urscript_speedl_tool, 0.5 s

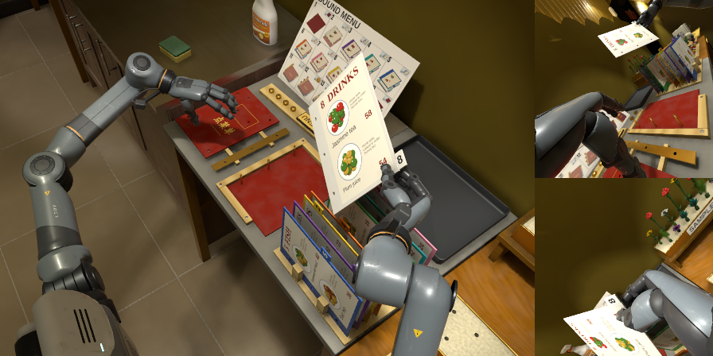R 207 633 503, -25 5 97, 91 35 22, 0, tips 17 41 123, 24 55 125, 6 54 124, -13 52 120. L -152 897 899, 48 87 -9, -85 49 18, 96, tips 17 13 122, 29 -106 123, 6 -107 125, -18 -107 121. Base. Camera 1042, -1 79 61, 100 1 0

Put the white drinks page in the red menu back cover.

speedl(in_tool([-0.039, -0.030, 0.142, -0.26, 0.58, 0.60]), a=5) # right
rq_move(255) # right
set_thumb([0.000, 0.000, 0.000]) # right
set_index([0.000, -0.002, -0.001]) # right
set_middle([0.000, 0.000, 0.000]) # right
set_ring([-0.002, 0.003, 0.002]) # right
speedl(in_tool([0.000, 0.000, 0.000, 0.00, 0.00, 0.00]), a=5) # left
rq_move(0) # left
set_thumb([0.000, 0.000, 0.000]) # left
set_index([0.000, 0.000, 0.000]) # left
set_middle([0.000, 0.000, 0.000]) # left
set_ring([0.000, 0.000, 0.000]) # left
set_base([0.000, 0.000, 0.000])
